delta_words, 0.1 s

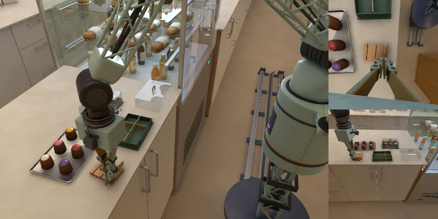R -181 703 562, 0 100 0, 89 0 -46, 0. Base. Camera 748, 0 61 79, 100 -1 0

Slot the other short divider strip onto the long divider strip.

R right 1 up 24 away 4 cw 2 tipright 1 close 1 B500500500
